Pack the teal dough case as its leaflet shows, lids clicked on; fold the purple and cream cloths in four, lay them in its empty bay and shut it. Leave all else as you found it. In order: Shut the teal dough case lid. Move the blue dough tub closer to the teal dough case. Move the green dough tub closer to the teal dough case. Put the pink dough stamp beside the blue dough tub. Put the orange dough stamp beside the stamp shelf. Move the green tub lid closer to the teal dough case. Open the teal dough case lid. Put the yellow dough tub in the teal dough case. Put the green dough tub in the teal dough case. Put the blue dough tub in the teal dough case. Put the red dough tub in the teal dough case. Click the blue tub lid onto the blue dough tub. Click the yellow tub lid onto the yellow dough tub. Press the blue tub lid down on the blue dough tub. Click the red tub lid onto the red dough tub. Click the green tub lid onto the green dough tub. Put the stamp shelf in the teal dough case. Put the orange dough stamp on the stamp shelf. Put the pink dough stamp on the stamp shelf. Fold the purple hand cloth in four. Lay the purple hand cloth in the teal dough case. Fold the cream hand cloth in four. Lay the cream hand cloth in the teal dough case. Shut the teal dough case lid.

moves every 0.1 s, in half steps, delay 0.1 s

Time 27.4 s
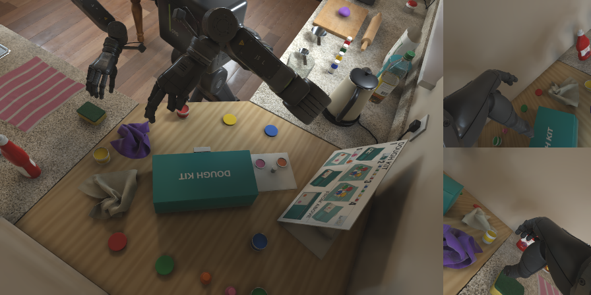C557 R424707433488583446482444419073t515503624i521591625m504591625r488591622l472592608e378655529 L488639368488599488567517572096t515512623i524395624m506394625r490460566l478461560e576637378

E547490
E582484
E613478
E632474
E635473
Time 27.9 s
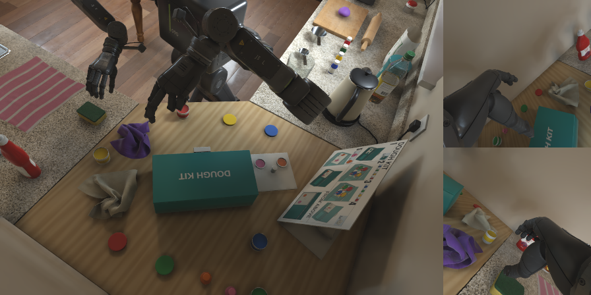C557 R424707433488583446482444419073t515503624i521591625m504591625r488591622l472592608e378655529 L488639368488599488567517572096t515512623i524395624m506394625r490460566l478461560e576637378

E621476
E592481
hold
hold
hold
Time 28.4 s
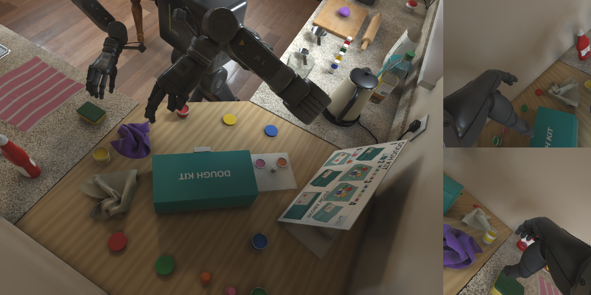C557 R424707433488583446482444419073t515503624i521591625m504591625r488591622l472592608e378655529 L488639368488599488567517572096t515512623i524395624m506394625r490460566l478461560e576637378

hold
hold
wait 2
L511508493500498500500t500499500i500501500m500501500
L526520483502494498500t500498501m500502500
L546538469502490498500t500496501i500503501l501500499
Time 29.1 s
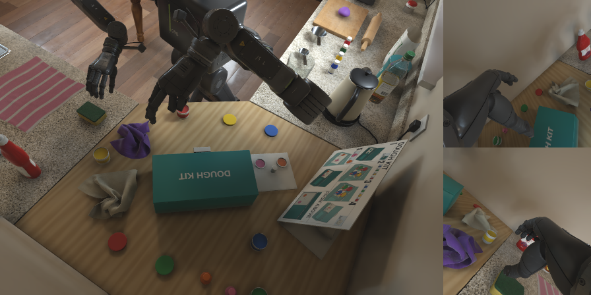C557 R424707433489583446482444419073t515503624i521591625m504591625r488591622l472592608e378655529 L489640367488599488567517573096t515512623i524396624m506394625r490460566l478461560e577637378

L557548461504486499500t500499501i500501501m500502500l501500500
L564554454504484499500
L566556454504484499500t500499500
L566556454502484496500t500499500
L564556456502484496500t500499500i500501500m500501500
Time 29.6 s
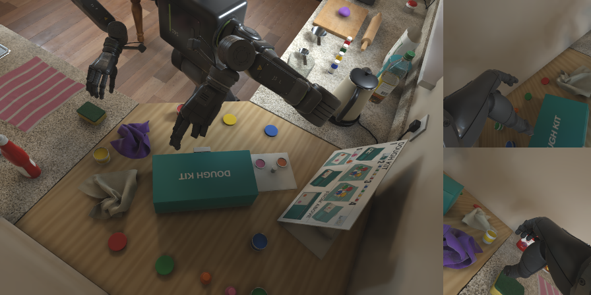C557 R424707433488583446482444419073t515503624i521591625m504591625r488591622l472592608e378655529 L503652357491599490558514580096t515509624i524398626m506396625r490460566l479461560e589646383

L564554456504484497500
L564554454504484499500t500499500m500502500
L564556454504484499500
L564556454502486498500m500502500
L564554456502486496500t500499500i500497498
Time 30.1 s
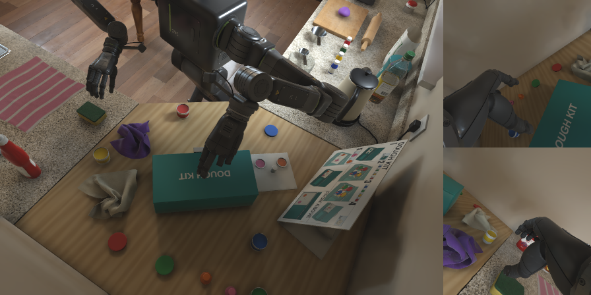C557 R424707433488583446482444419073t515503624i521591625m504591625r488591622l472592608e378655529 L518666346494600492547510588092t515508624i523403627m506398625r490460566l479461560e600653392

L564554456502484496500i500496498
L564554454504484497500i500497498e524514533
L562556453504484499500t500499500i500495498m500501500e519516529
L564556454504484499500t500497501i500493498
L564554454502484498500t500490501i500496499m500504500r500500499l500500499
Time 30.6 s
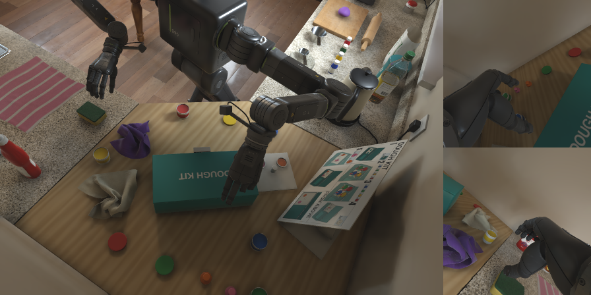C557 R424707433488583446482444419073t515503624i521591625m504591625r488591622l472592608e378655529 L534679335496600495536506593090t515506624i523403627m506400625r490460566l479461560e607656400

L564554454502484496500t500499500i501498499m500502500r500499500l500499500
L562554455502484496500t500501500i501500499r500500501l500500501
L562556455504484497500r500500501l500500501
L560558455504484499500t500501500m500501500
L556562457504484499500t500499500
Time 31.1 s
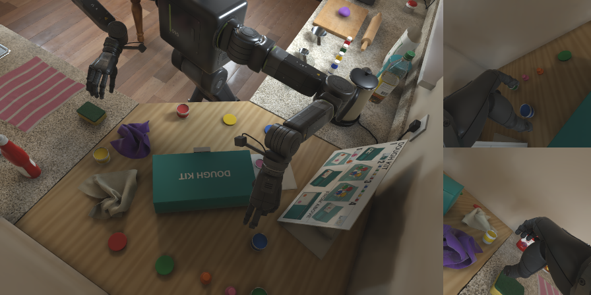C557 R424707433488583446482444419073t515503624i521591625m504591625r488591622l472592608e378655529 L550693324499600498524502597086t515504625i524404627m506402625r490460566l479461560e610657404

L551564460502484498500t500498500i500496498m500502500
L542566467t500490501i500497499m500506500r500500499l500500499
L534564472500496498500t500499500i500493498m500502500
Re502500498 L523564479i500496498e495506493
L514564482t500502499i500499498m501499500
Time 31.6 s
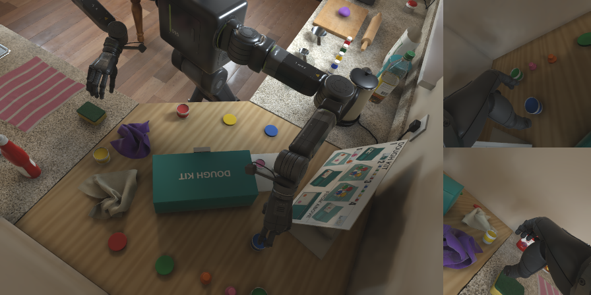C557 R424707433488583446482444419073t515503624i521591625m504591625r488591622l472592608e378655529 L561709315500600500516500599079t515499625i523403627m506406625r490460566l478461559e610656404

L510568485t500499500i500499499m500502500
L510566487t500485501i500501500m500509500r500500498l501500498
L505556489t499500500i501499499m500501500r500500501l501500500
L503542492t500503499i500502499m500498500r500500501
L500522496
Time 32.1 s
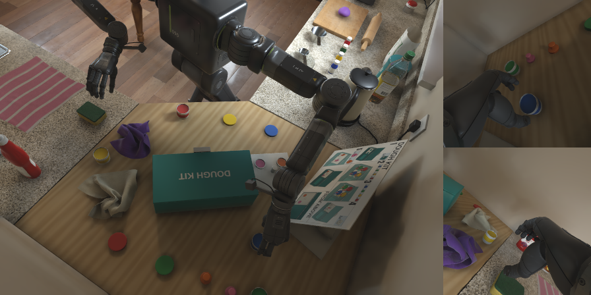C557 R424707433488583446482444419073t515503624i521591625m504591625r488591622l472592608e378655529 L563724311500600500516500599073t515495625i524404626m506410625r490460565l479461559e608657401

Lt500502500i500501500m500499500
Lt500501500i500502500m500499500
hold
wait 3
L496498500
L496498498
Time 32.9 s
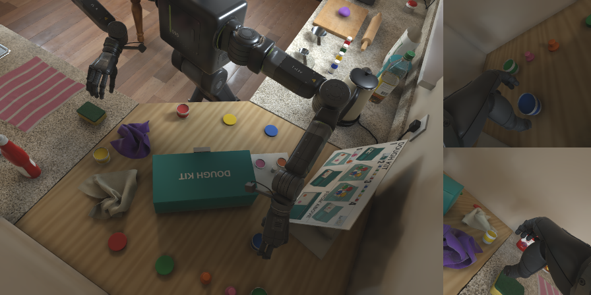C557 R424707433488583446482444419073t515503624i521591625m504591625r488591622l472592608e378655529 L563726311500600500516500599078t515500624i523407625m506407625r490460566l479461559e607657400

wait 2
L498496502
hold
L498500502t500499500i500501500m500501500
L498506502t500493500i500503500m500504500r500500499l500500499
L498516502t500497500m500503500r500499500l500500501
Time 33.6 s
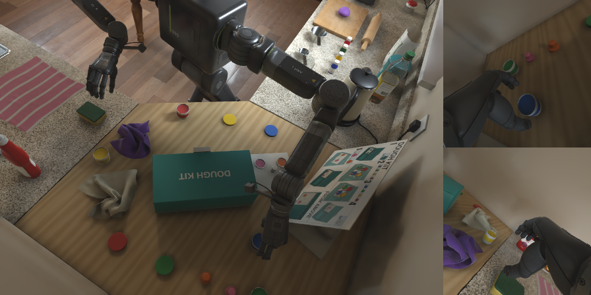C557 R424707433488583446482444419073t515503624i521591625m504591625r488591622l472592608e378655529 L563726311500600500516500599077t515499625i523407625m506407625r490460566l479461559e607657400

L498526502t500490501i500506501m500506500r500500499l500500499
L500532502t500500499i500501500m500501500r500500501l500500501
L500536504t500496500i500502500m500502500
L500534504t500490499i500505499m500505499r500500498l500500498
L498526502t500501500i500501500m500501500r499500500l501500500
